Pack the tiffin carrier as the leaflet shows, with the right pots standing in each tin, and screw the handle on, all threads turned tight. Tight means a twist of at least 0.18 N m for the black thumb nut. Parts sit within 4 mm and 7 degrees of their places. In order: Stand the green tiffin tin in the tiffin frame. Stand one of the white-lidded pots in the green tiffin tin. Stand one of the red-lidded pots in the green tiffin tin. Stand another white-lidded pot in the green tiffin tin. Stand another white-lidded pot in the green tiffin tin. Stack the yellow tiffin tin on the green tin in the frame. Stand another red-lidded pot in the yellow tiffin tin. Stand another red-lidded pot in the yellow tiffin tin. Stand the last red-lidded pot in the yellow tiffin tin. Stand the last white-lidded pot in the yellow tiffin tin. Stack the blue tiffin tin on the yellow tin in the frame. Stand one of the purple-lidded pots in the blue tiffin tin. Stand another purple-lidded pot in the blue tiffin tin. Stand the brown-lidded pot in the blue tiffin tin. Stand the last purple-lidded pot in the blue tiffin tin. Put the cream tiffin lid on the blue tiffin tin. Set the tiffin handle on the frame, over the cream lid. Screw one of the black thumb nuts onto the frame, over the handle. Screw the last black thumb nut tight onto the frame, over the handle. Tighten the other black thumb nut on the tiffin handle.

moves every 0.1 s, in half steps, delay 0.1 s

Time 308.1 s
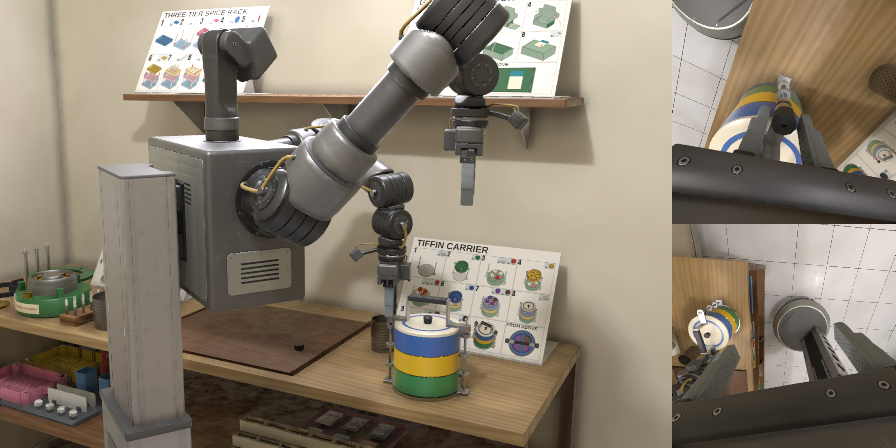C510 R558546584500600500480500402110e543473522 L532629677500600500515500599033e494532716

L500500500500382500500
L500500500500382500500e500504500
L500500500500382500500e501496498
L500498500500382500500
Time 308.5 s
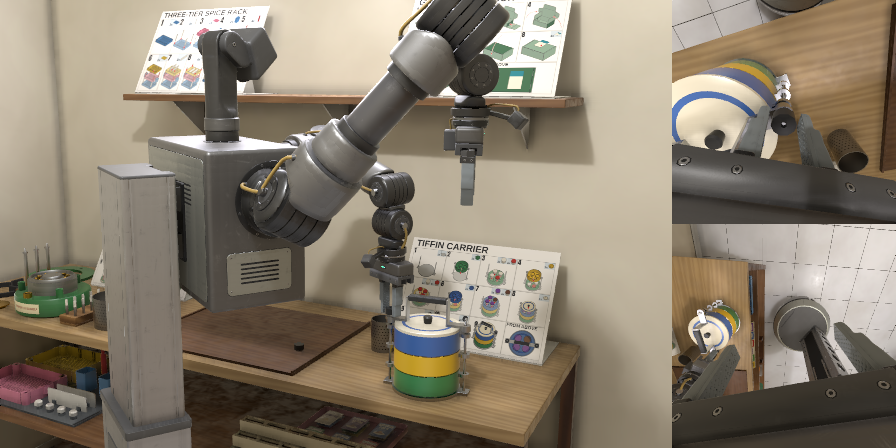C510 R558546584500600500480500402110e543473522 L532630678500600500436500577033e494536717

L500500500500382500500e500496500
L500502500500380500500
L500500500500380500500e500496500
L498500500500384500500e500492500
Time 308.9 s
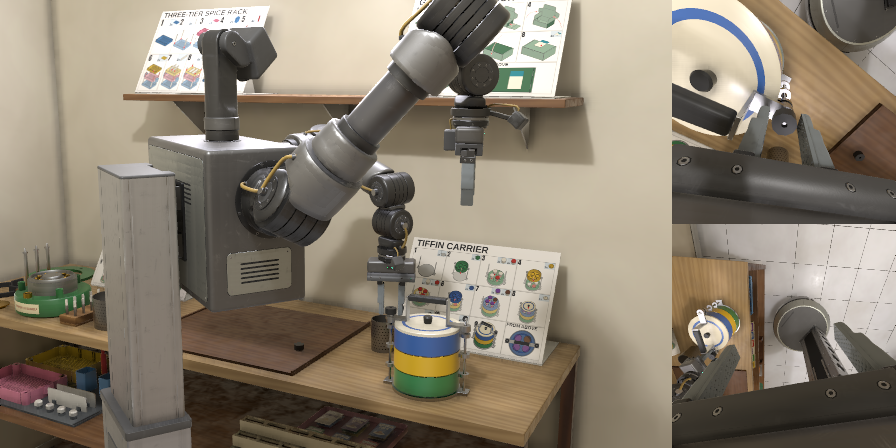C510 R558546584500600500480500402110e543473522 L532630678500600500400500505033e494535717

L500498498500382500500
L500498498500384500500e500504500
L500500500500380500500e500498500
L500500500500382500500
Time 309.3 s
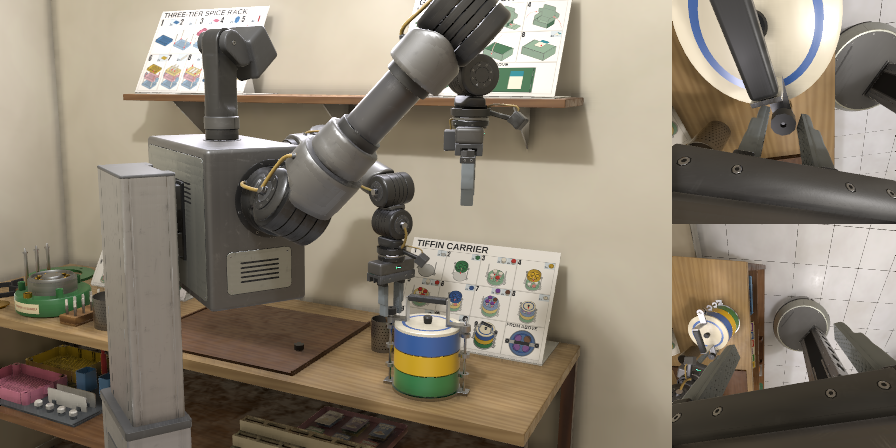C510 R558546584500600500480500402110e543473522 L532629677500600500429500429033e494535718

L500500500500382500500e500496500
L498502500500382500500e500496500
L500498500500394500500
L500498500500434500500
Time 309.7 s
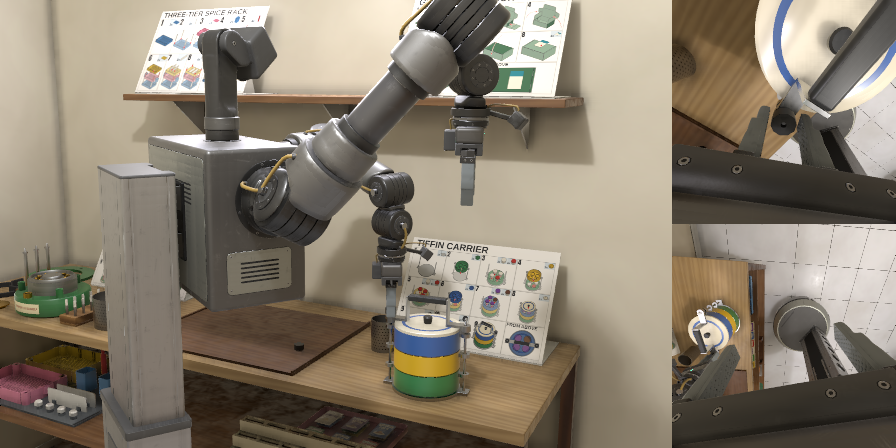C510 R558546584500600500480500402110e543473522 L532629677500600500504500400033e494535717

L500500500500472500500
hold
L498500500500500500467
hold
hold
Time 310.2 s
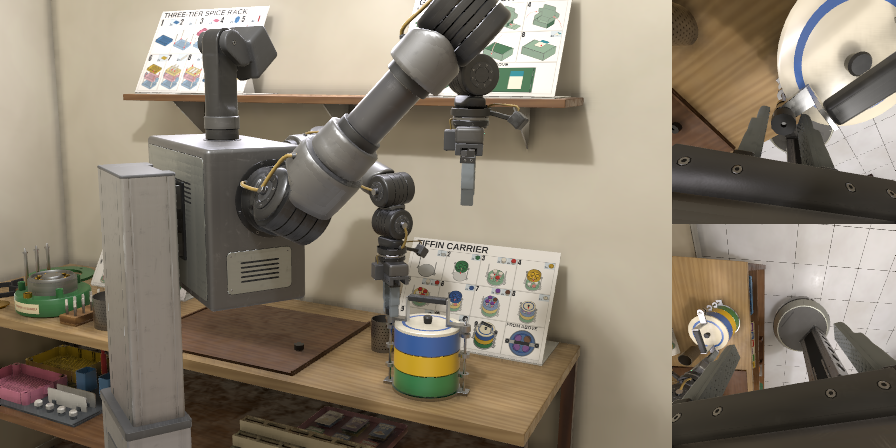C510 R558546584500600500480500402110e543473522 L532629677500600500525500403033e494536718

L500500500
hold
hold
L500500500500512500500
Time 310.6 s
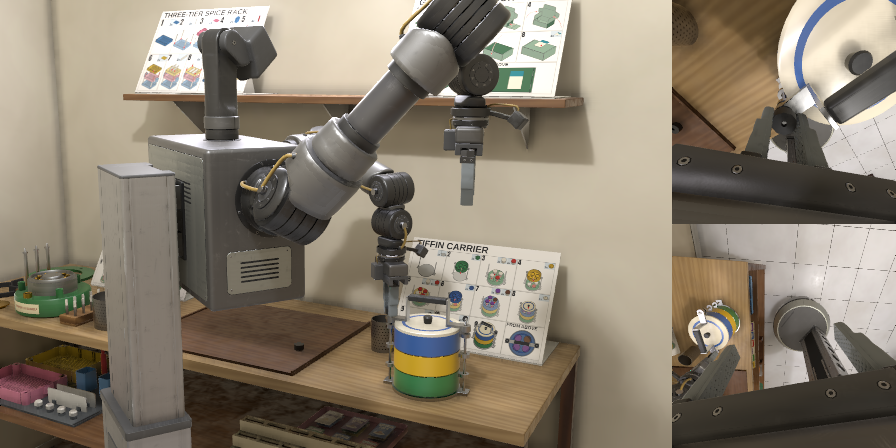C510 R558546584500600500480500402110e543473522 L532629677500600500525500403025e494536718

L500500500500552500500
L500500500500592500500e502476493
L500500500500614500500
L500500500500618500500
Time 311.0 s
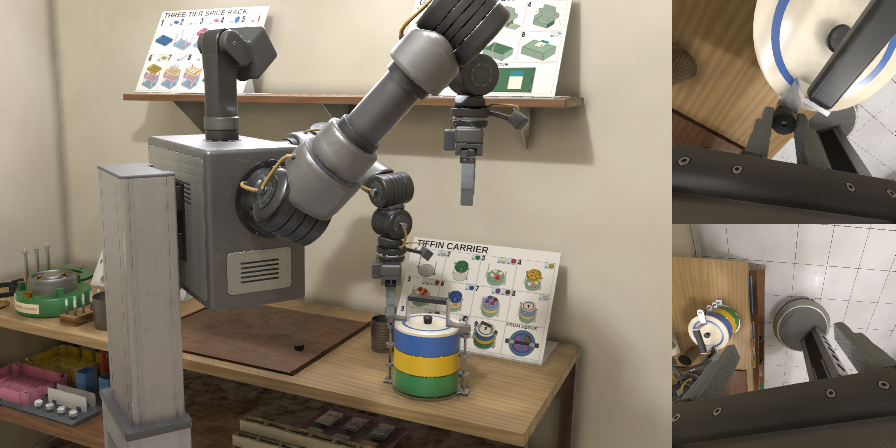C510 R558546584500600500480500402110e543473522 L532629678500600500492500400025e494534717

L500500500500618500500
L500500500500618502500e505474488
L500500498500618502500
L500500498500616500500
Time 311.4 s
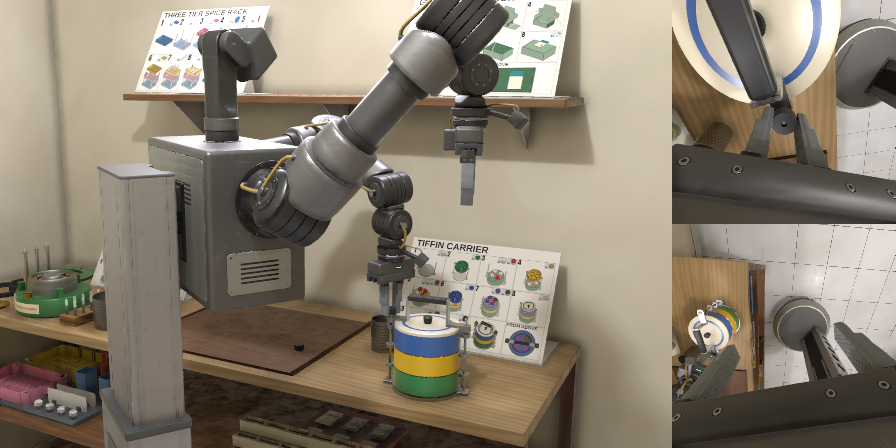C510 R558546584500600500480500402110e543473522 L532629678500600500420500439025e494530715

L500500498500618500500e503474489
L500500498500620500500
L500500498500618500500
L500500498500618500500
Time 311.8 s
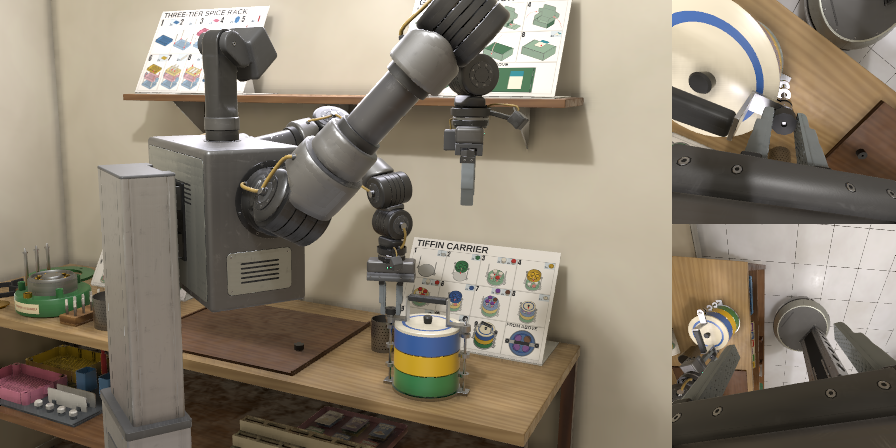C510 R558546584500600500480500402110e543473522 L532629678500600500404500528025e496525713

L500500500500618500500
L500500500500620500500e502492493
L500500500500620500500e500500500
L500500500500618500500e499502502
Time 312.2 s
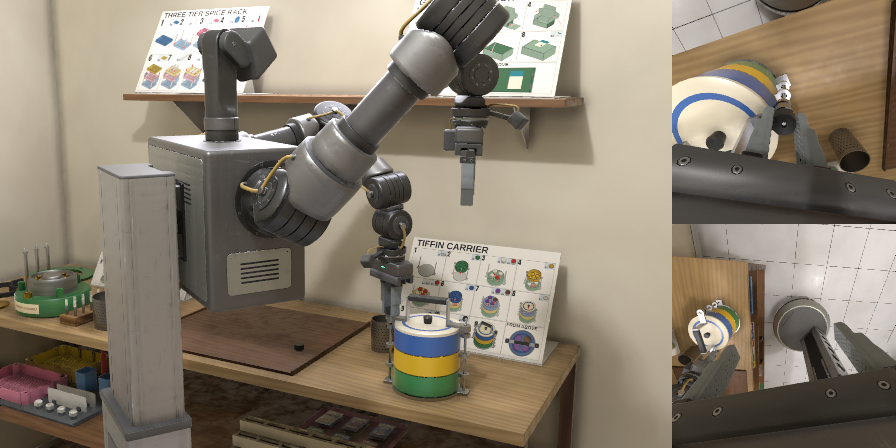C510 R558546584500600500480500402110e543473522 L532629677500600500456500590024e496522711

L500500500500616500500
L500500500500618500500e500506502
L500500500500618500500
L500500500500618500500e500506502
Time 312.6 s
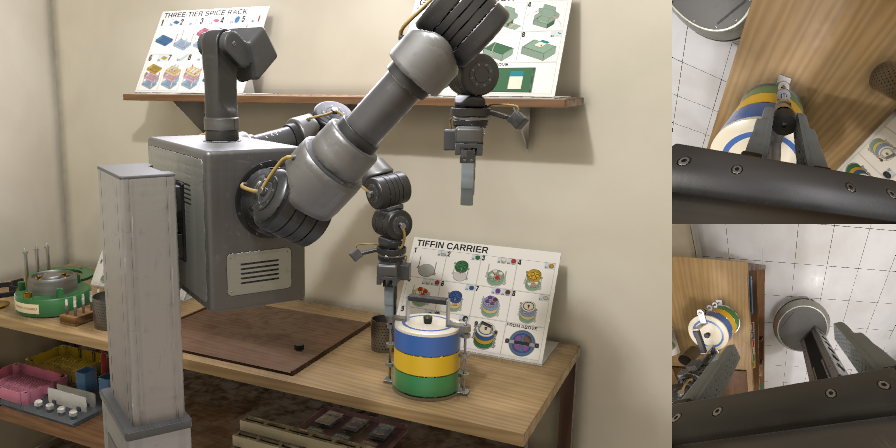C510 R558546584500600500480500402110e543473522 L532630678500600500537500593024e496522711

L500500500500618500500
L500500500500620500500e500502500
L500500498500618500500e500502500
L500500498500618500500
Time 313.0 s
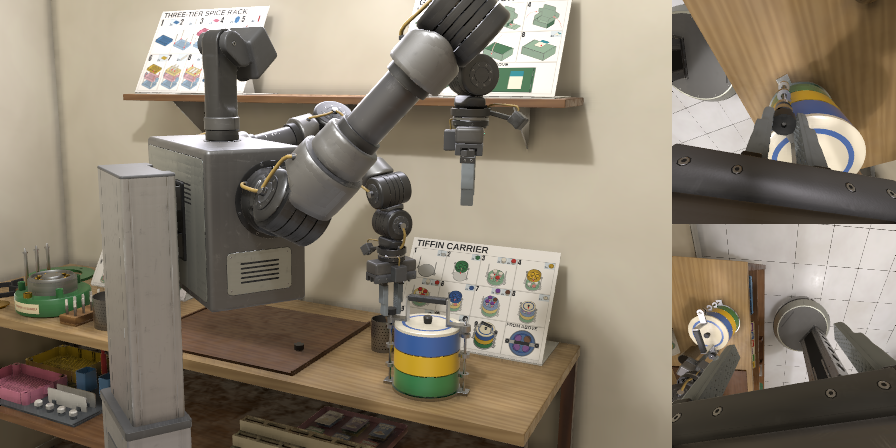C510 R558546584500600500480500402110e543473522 L532630678500600500594500535024e496522711

L500500498500618500500e501498498
L500500498500618500500
L500500498500620500500
L500500498500608500500
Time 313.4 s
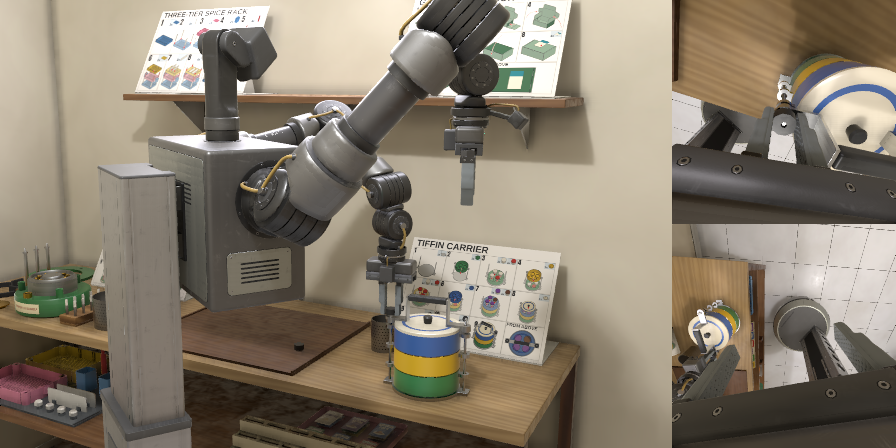C510 R558546584500600500480500402110e543473522 L532630678500600500589500454024e496521711

L500500498500568500500
hold
hold
hold
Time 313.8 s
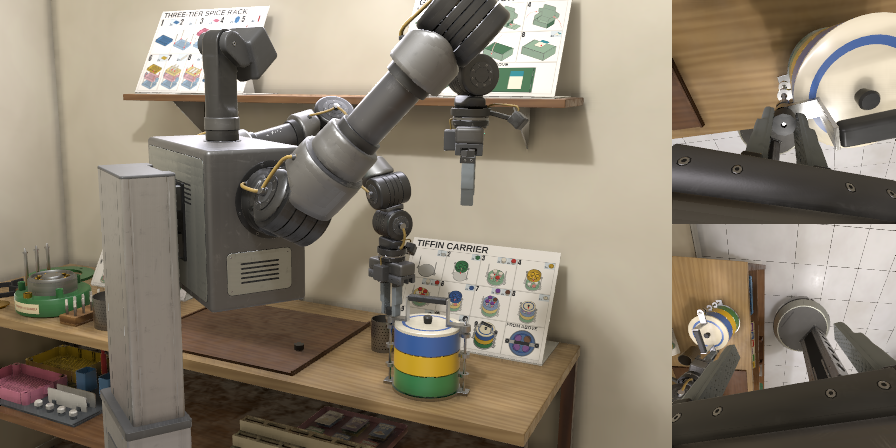C510 R558546584500600500480500402110e543473522 L532630678500600500564500423024e497519709

L498500499500500500511
hold
hold
hold
L500496502
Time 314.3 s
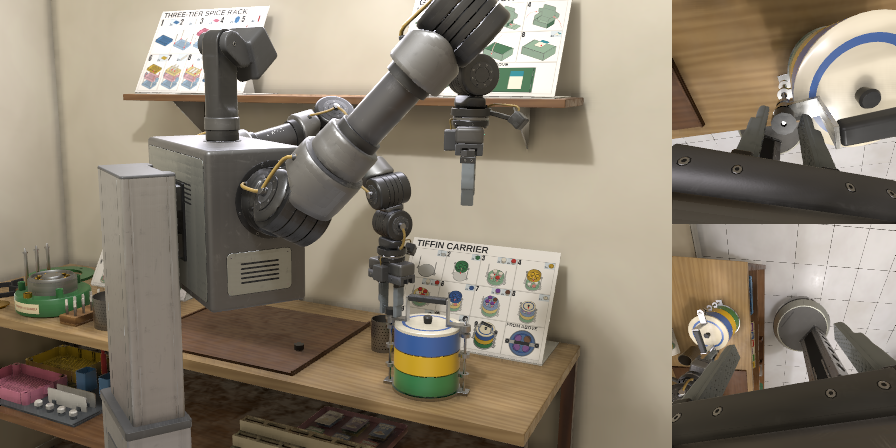C510 R558546584500600500480500402110e543473522 L532630677500600500563500423035e497519708

L500482502
L499464502500492500500
L488450511500468500500
L474450521500440500500
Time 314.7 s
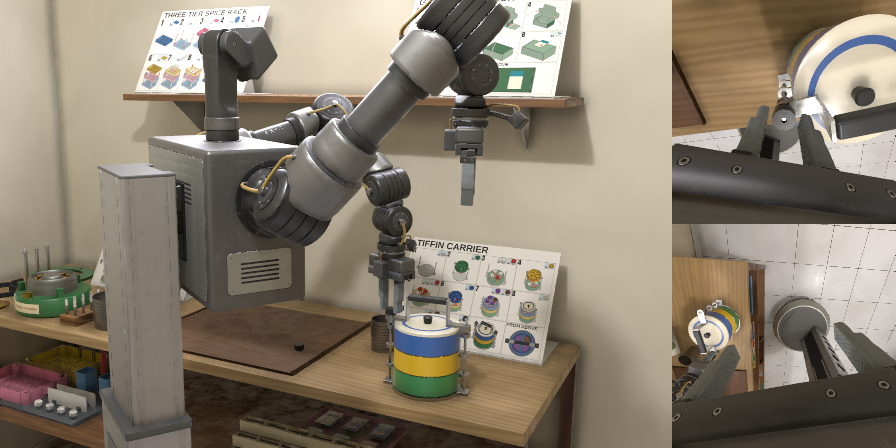C510 R558546584500600500480500402110e543473522 L532627677500600500564500423035e496516709

L461474532500416500500
L452504539500400500500
L451526543500392500500
L452532541500390500500
